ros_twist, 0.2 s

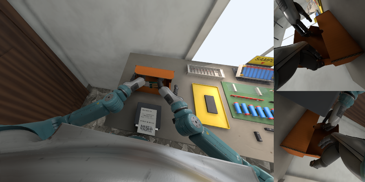R 457 -96 912, 95 -20 -25, 26 93 24, 62, tips 15 8 125, 21 85 125, 4 85 125. L 488 80 910, 94 21 -25, -27 93 -24, 0, tips 15 -38 124, 20 -52 124, 4 -54 125. Base. Camera 150 14 1304, 50 10 -86, 20 -98 0

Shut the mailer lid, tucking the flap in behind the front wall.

right_twist: {linear: {x: -0.110, y: -0.118, z: 0.004}, angular: {x: 0.00, y: 0.00, z: -0.03}}
right_gripper: {position: 0.063}
right_thumb: {thumb_x: 0.000, thumb_y: 0.000, thumb_z: 0.000}
right_index: {index_x: 0.000, index_y: 0.000, index_z: 0.000}
right_middle: {middle_x: 0.000, middle_y: 0.000, middle_z: 0.000}
left_twist: {linear: {x: 0.000, y: 0.000, z: 0.000}, angular: {x: 0.00, y: 0.00, z: 0.00}}
left_gripper: {position: 0.000}
left_thumb: {thumb_x: -0.001, thumb_y: 0.014, thumb_z: 0.009}
left_index: {index_x: 0.004, index_y: -0.008, index_z: 0.002}
left_middle: {middle_x: 0.000, middle_y: 0.000, middle_z: 0.000}
cmd_vel: {linear: {x: 0.000, y: 0.000}, angular: {z: 0.00}}
